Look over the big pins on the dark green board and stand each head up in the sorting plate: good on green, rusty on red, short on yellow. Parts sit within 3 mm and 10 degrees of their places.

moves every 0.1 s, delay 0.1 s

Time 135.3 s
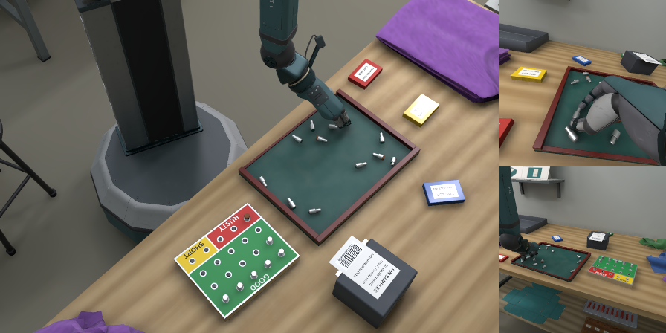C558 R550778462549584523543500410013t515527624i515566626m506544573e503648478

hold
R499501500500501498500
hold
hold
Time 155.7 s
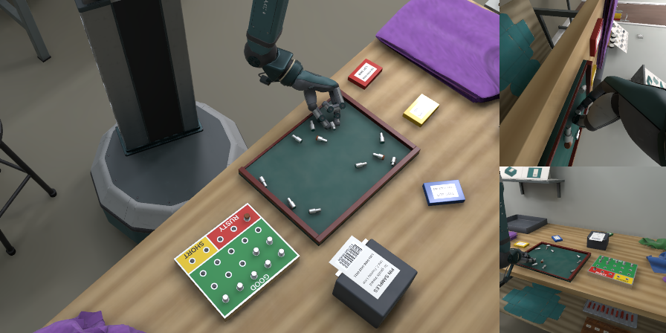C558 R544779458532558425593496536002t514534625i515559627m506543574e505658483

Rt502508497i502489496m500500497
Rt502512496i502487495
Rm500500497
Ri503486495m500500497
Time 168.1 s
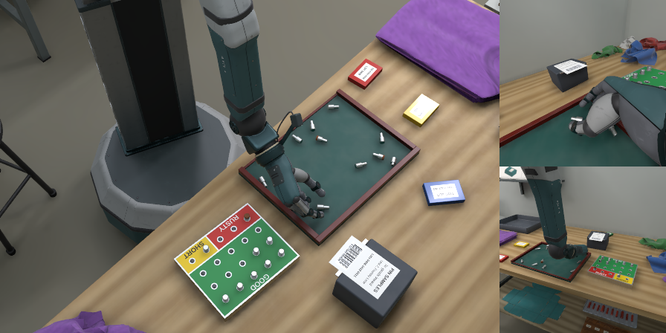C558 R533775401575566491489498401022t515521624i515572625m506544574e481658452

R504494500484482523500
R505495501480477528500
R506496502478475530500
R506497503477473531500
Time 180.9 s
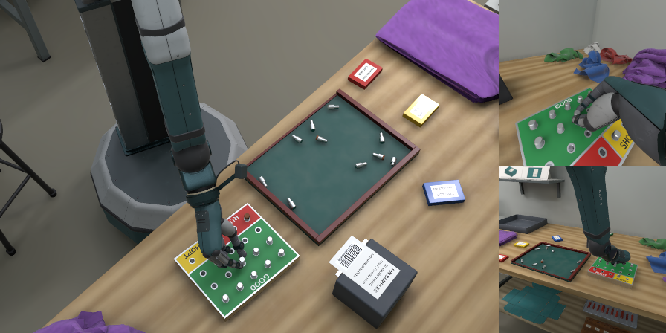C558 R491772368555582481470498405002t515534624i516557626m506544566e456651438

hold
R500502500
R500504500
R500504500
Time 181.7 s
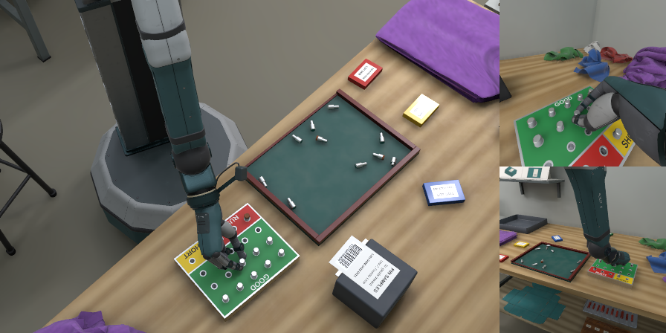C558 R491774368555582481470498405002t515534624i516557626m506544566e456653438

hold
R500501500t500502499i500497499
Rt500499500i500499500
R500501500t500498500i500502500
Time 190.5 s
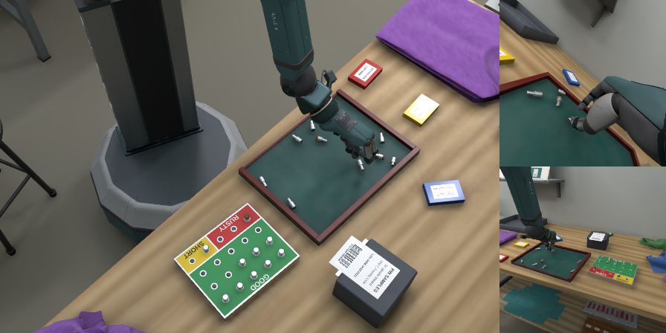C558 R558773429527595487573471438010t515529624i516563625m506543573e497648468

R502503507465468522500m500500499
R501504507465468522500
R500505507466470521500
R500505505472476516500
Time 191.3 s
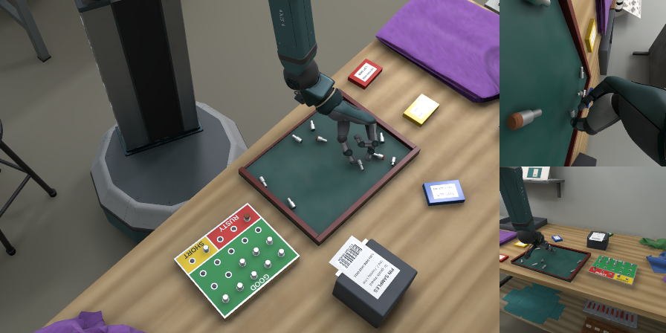C558 R558776431515569429598500520009t515529624i516563625m507543572e500652474

R500507500
R500504500
hold
R500500500500500500500
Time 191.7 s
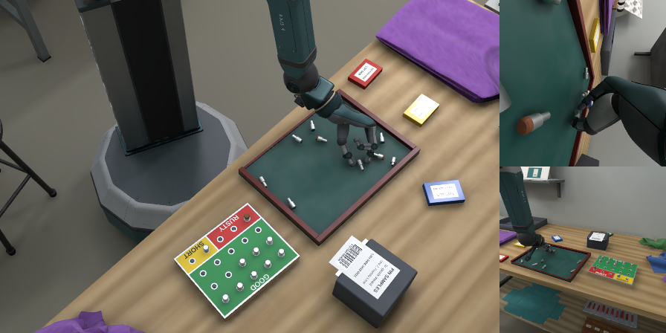C558 R558778431515569429598500520009t515529624i516563625m507543572e500655474

hold
R499501500499500499500t500503501i500498501m500500502
R498503501493497496500
R498505502487495494500t500504500i500496500
R498504502489496495500t500505500i500494500
Rt501505500i501494500
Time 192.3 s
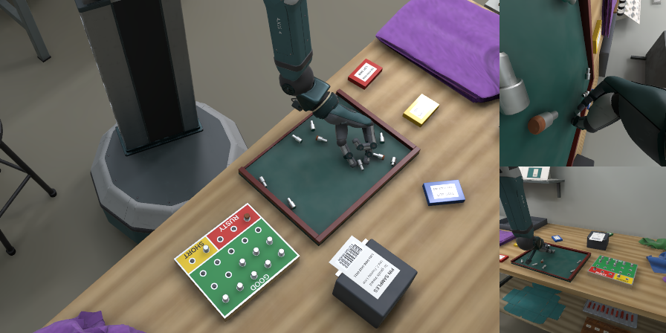C558 R558779431520562424597498524006t514531624i516561626m507543574e500659474

Ri501494500
Rt501501500i500497499
R500502500t501505498i501493497m500500499
Rt502509497i502490496m500500497
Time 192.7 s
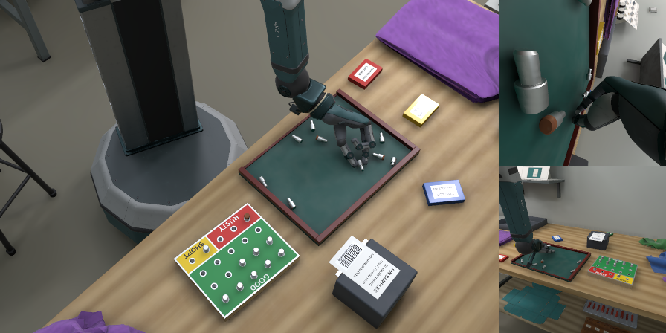C558 R558779431523558422597496525002t514534625i516558626m507543574e500661474

R500501500t502511496i502489496
R499498500m500500497
R499493500i502489496m500500497
R500487500502501499500t501508498i501491497m500500497
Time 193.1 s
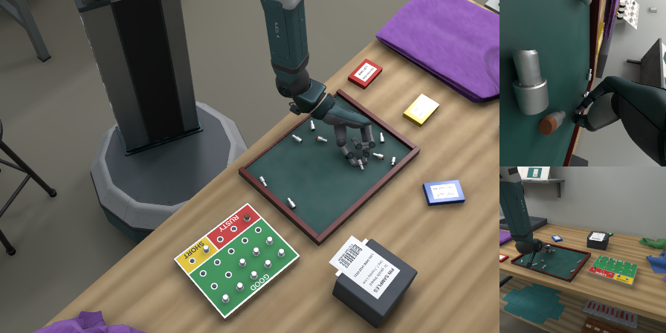C558 R558779431523558422597497525000t515535624i516557625m507543571e500660474

R501483500505503498500t501505499i501494498m500500497
R502482498513508494500t501504499i501495499m500500497
R503481496522514490500
R503483495528518487500m500501499
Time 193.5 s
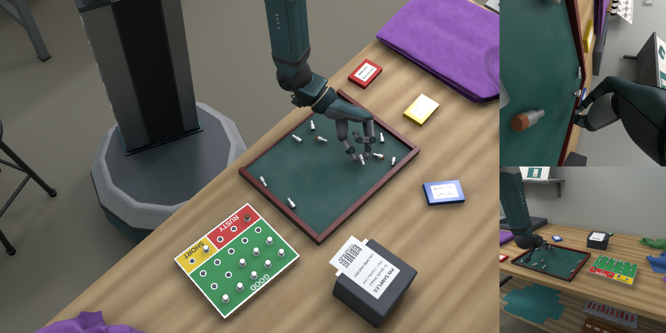C558 R558773431521564426598491520001t515534624i516557626m507544567e500654474

R503484494530520486500
R502486493530522486500
R501488492530522485500
R500490491529523485500
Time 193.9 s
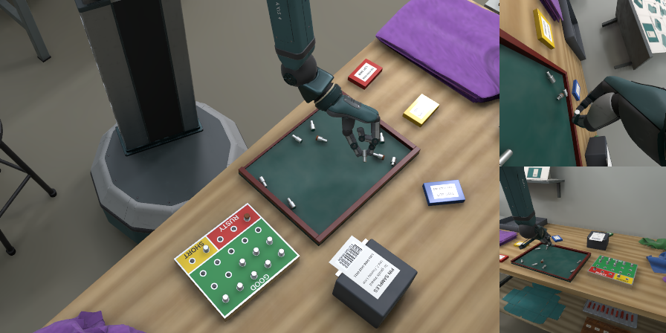C558 R559767430518586452594471485002t515534624i516557626m507544566e499645472

R499491490529524485500
R499493490528524485500
R497495489527524485500
R491496482526526485500
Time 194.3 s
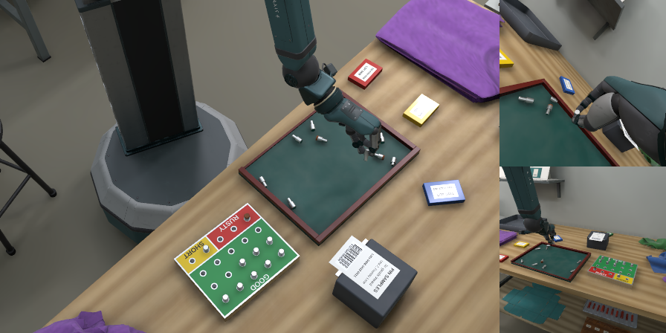C558 R560764428527595482575468443002t515534624i516557626m507544566e496641469

R483497473525527486500
R473499462522528486500t501507498i501493497
R465501453519528487500t500505499i500495498
R457502448515527489500t501507498i501494498
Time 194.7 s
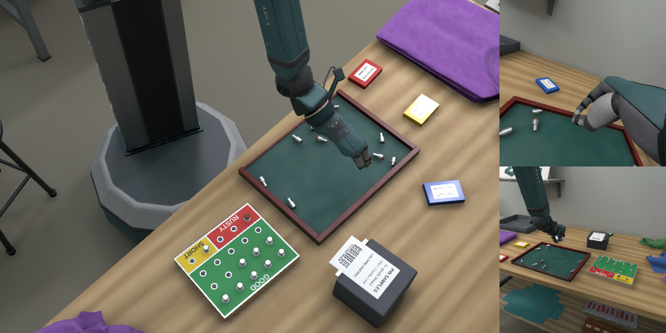C558 R554763418544590501542481411002t515534624i516556626m507544566e492641463

R453501447511524491500t501508498i501493498m500500499
R449501448508521493500t501509497i501492497m500500498
R447502450505519495500t501510497i501490497m500500497
R445503452503516497500i502489496
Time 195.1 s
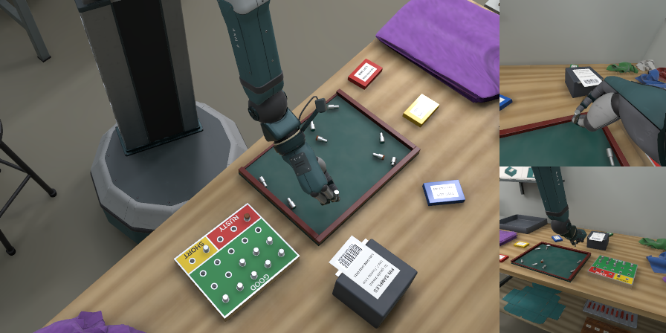C558 R537763398556583500507495400001t515534624i516556626m507545566e481642453

R443503455501514499500t501510497
R441503457500513500500
R440503459500513500500
R438504463500512501500t501509497i501492497
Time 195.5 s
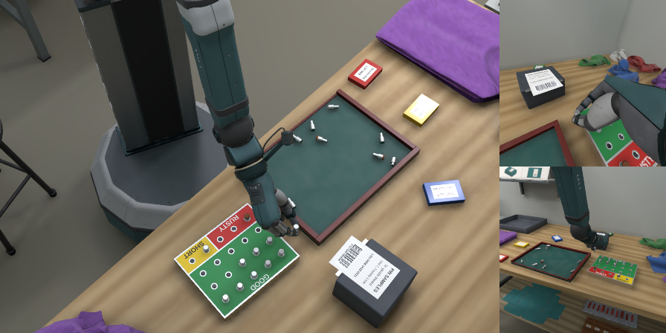C558 R515764379557581490486498401001t515534624i516556625m507545563e469644445

R438505466500512501500t501510497i501491497
R443508471500511500500t501509497i501492497m500501499
R452511478499509500500t501510497i501490497
R470511487
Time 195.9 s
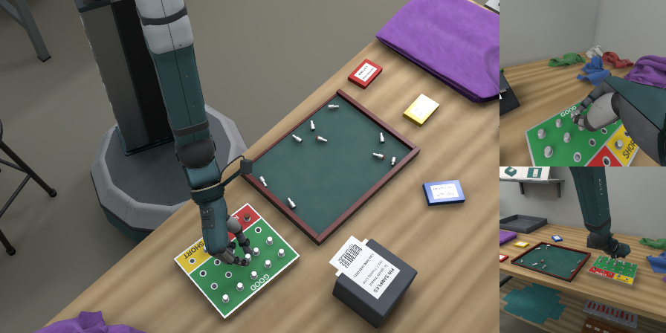C558 R491767365555581481469499405001t515534624i516556625m507545563e456647439

R487510495500502501500t501509498i501491497
Rt501506499i501494498
Rt501504499i501495498m500499502
R499500500t501505499m500499503
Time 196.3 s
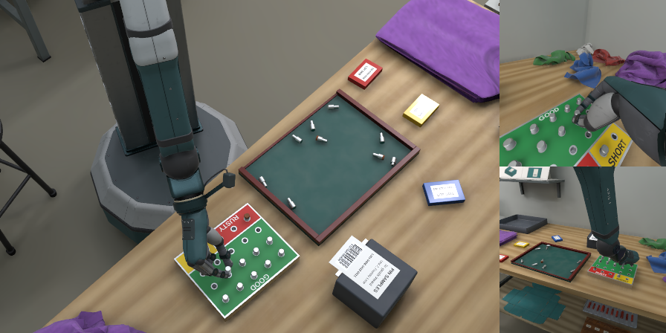C558 R484770362554582478465498406002t514534624i516556626m507545562e452650437

hold
R500501500i501496499m500500502
R500504500
R500507500
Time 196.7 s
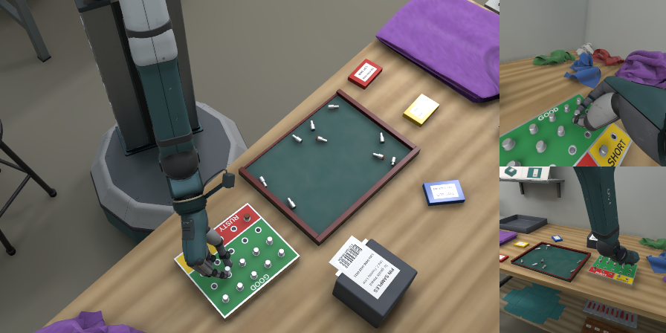C558 R484771362554582478465498406002t515534625i516557625m507544565e452651437

R500506500
hold
hold
hold
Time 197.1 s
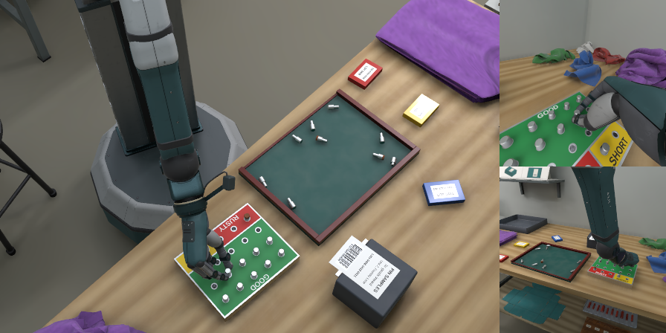C558 R484773362554582478465498406002t515534624i516557626m507545566e452653437

R500502500
R500504500
R500504500
R500503500
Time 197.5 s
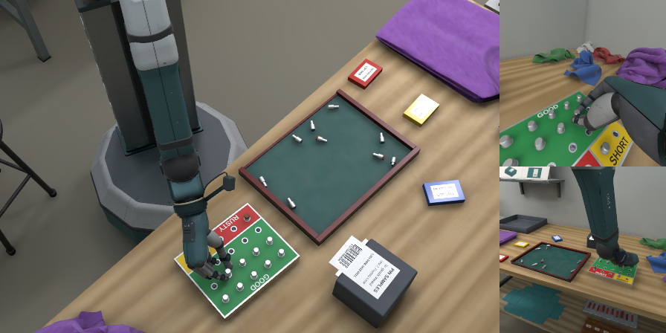C558 R484773362554582478465498406002t515534624i516557626m507545566e452653437

hold
hold
hold
R499501500t500502499i500497499
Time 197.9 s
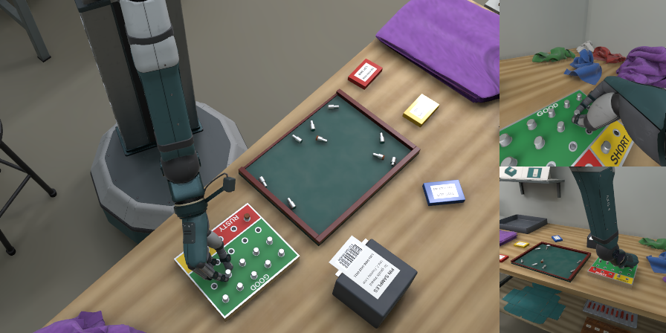C558 R484774362554582478465498406002t515534624i516557626m507545566e452654437

Rt500501500i500499500
R500501499t500498500i500502500
Rt500496500i500504500
R500501500t500495500i500505500
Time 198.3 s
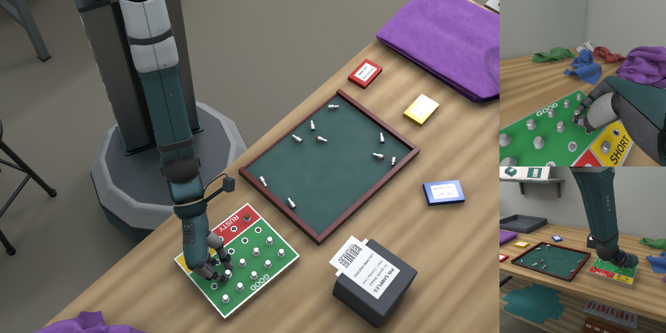C558 R484774362554582478465498406003t515533625i516558626m507545566e452655437

hold
Rt499496500
hold
R500496500t499496500i499502499m500499503
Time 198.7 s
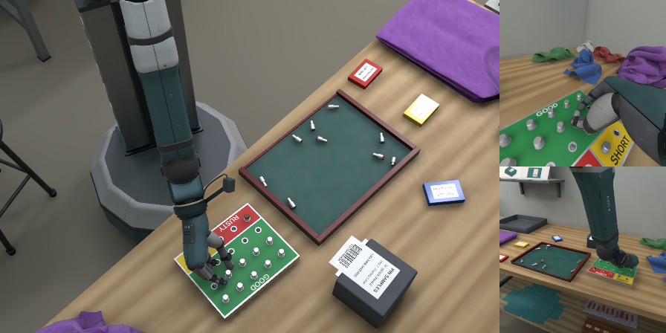C558 R484774361554582478465498406009t516529624i516563626m507545566e452655437

R500488500m500498504
R511480504499495503500t499500500m499499504
R531478513498487508500t500502500m499499504
R550480522497480513500m500500502
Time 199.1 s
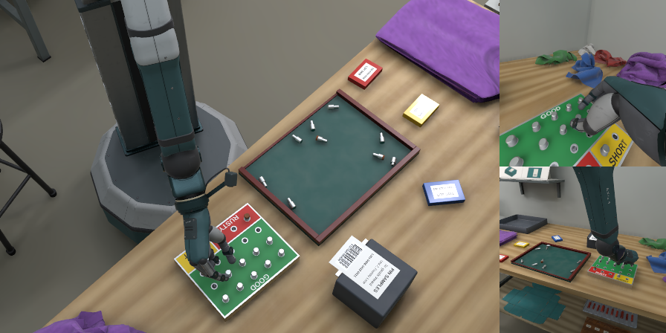C558 R486769363552583480469496405012t515527624i515564625m506543570e453650437

R561486528496475516500m500500502
R564491533495472517500t500501500m500501502
R565494538494471517500
R564496541494471516500m500501502
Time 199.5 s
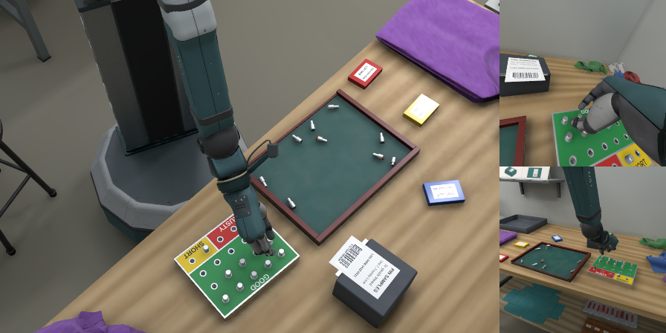C558 R509764375537592491507487401010t515529624i515565625m506543573e465643442

R563498545493471516500
R560498547492470516500
R557500551492470515500
R555501554491470514500
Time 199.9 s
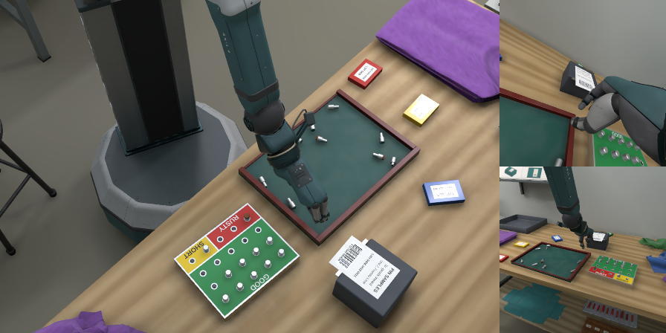C558 R530764390521598493544484412010t515529624i515565625m506544574e478640451

R553503556491470514500
R550504558490469514500
R547505560489469513500
R543507562488469512500
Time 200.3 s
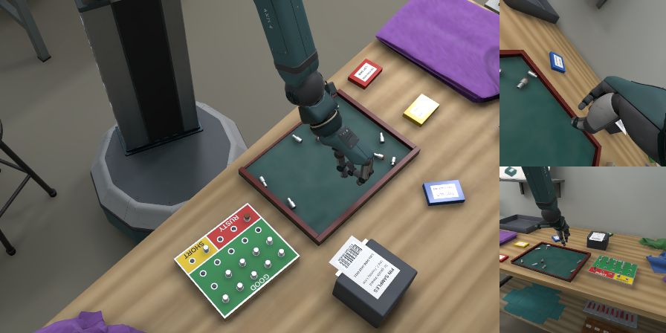C558 R552765414504599483583488446010t515529624i515565625m506544574e490639462

R541509565488469511500
R535513563489471510500
R529517556490474508500
R520518541493481506500
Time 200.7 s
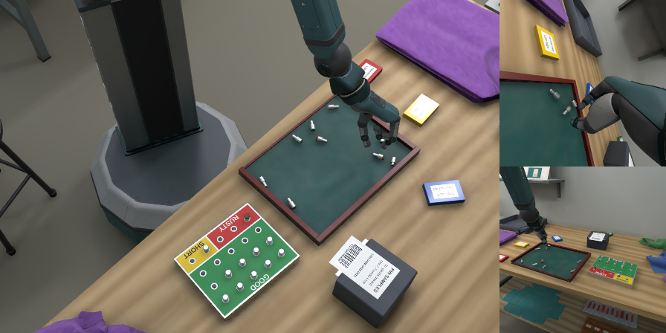C558 R567769438499594467599497487010t515529624i515565625m506544574e500642475

R510514522496490503500
R503508508
hold
hold
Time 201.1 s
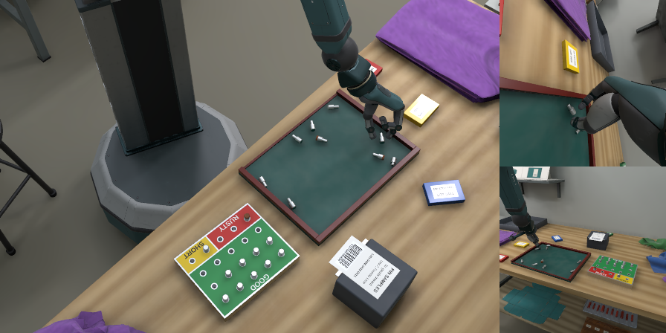C558 R571774446500593462600500501010t515529624i515565625m506544574e504647481

hold
hold
R503504500
R505508500
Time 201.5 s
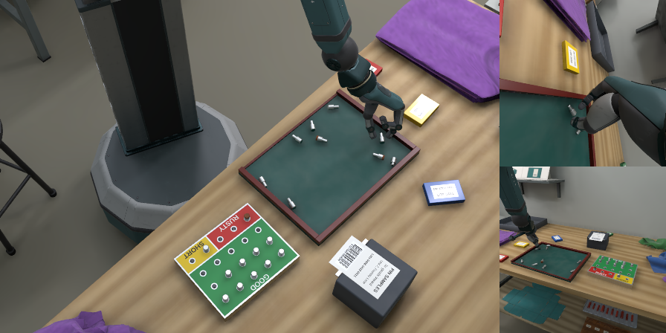C558 R571774446500593462600500501010t515529624i515565625m506544574e504647481

R504509500
R502507500500500500500
hold
R499502501
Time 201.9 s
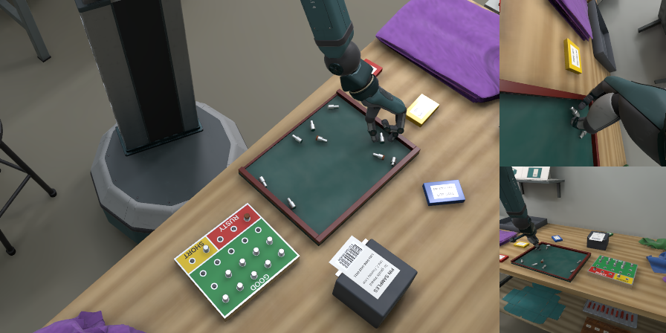C558 R573778446500593462600500501010t515529624i515565625m506544574e505651481

hold
hold
Rt500505500i500496500
hold
Ri500496500
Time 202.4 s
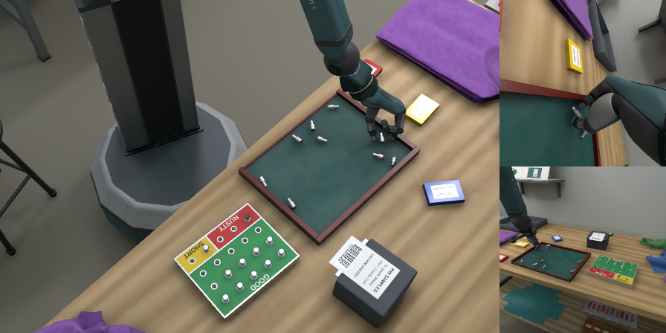C558 R573778446500593462600500501007t515531624i515563625m506544574e505651481

Rt500504500i500496500
Rt500504500i500496500
Rt500504500i500496500
Rt500501500i500499500
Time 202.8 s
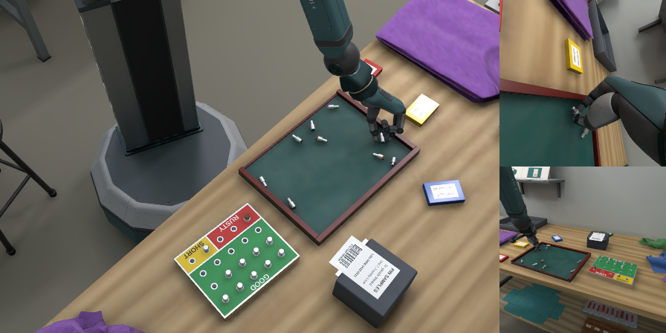C558 R573778446500593462600500501002t515535624i516559625m506544574e505651481

Rm500500499
R500500500499499500500
R497501498493493499500m500500498
R494502497485487498500
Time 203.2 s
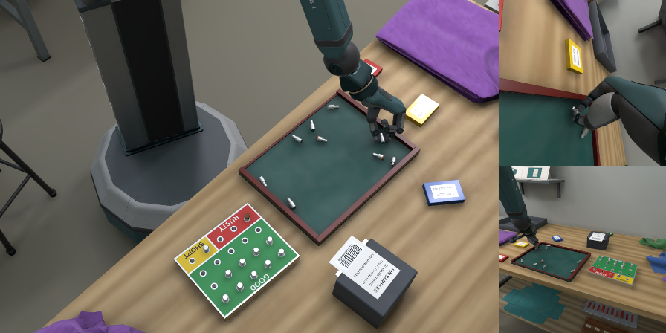C558 R573778446501592461600500502002t515535625i516559626m506544574e505651481

R491503497475481496500
R490504498468478494500
R492504500470481493500
R495504501477488493500
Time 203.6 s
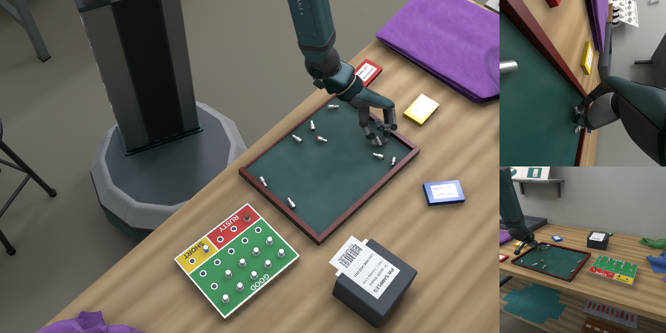C558 R570778444520572434596500528002t515535625i516559626m506544573e505654482

R498502500487494495500
hold
hold
R500500500499500500500
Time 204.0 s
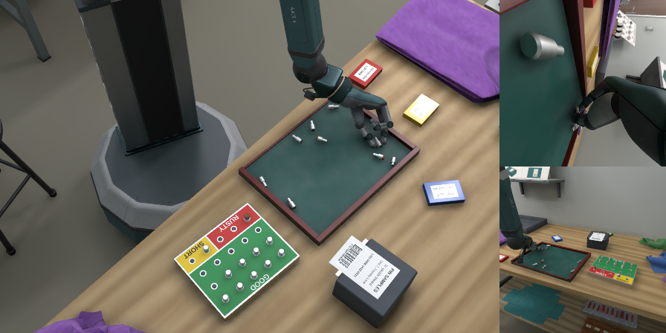C558 R570778444529560425593500536002t515535625i516559626m506544573e505660482

hold
R500500500500500500500
hold
Rt501500500i500499500
R500498500t500499500i500501500
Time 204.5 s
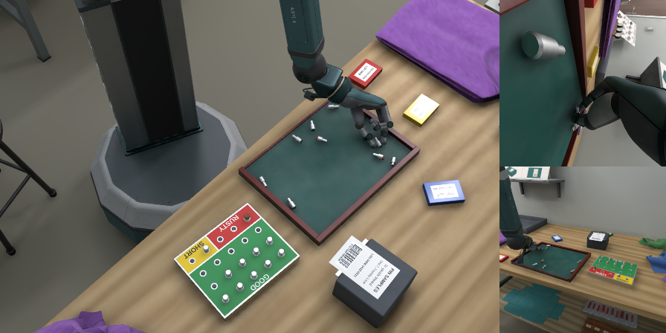C558 R570778444529560425593500536002t515535625i516559626m506544573e505660482

R500493500t500497500i500503500
R500488500t500495500i500506500
R499491500t500486500i499513500m500500501
hold
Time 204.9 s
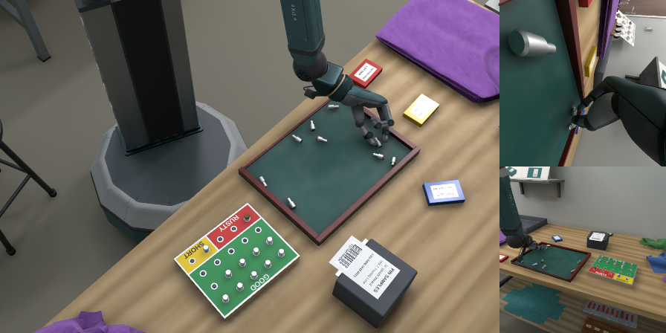C558 R570776444529560425593500536006t515532625i516562626m506544572e505657482

hold
Rt500497500m500500501
R500500500
R500499500501500500500
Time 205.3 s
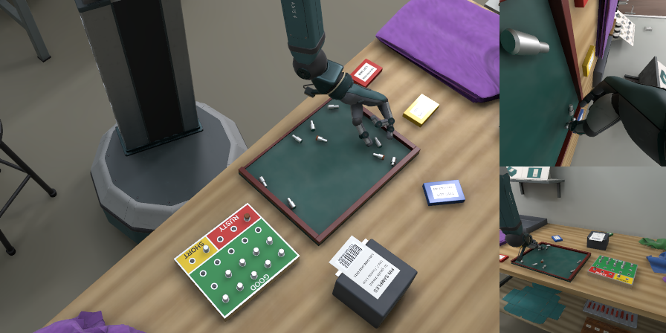C558 R570775444529560425593500536023t515521625i515573626m507544574e505656482

R500498500505503498500
R500496499510507496500
R500494499520513492500
R501493498529519488500
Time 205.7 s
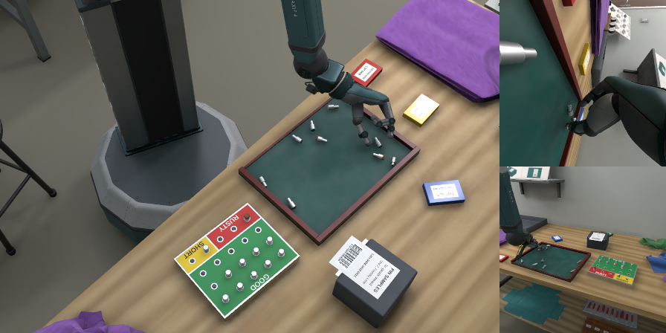C558 R570774444527566430595493530023t515520625i515573626m507544574e505655482

R501494498536524486500
R500496497538527484500
R499496497539528483500
R497498497538529483500
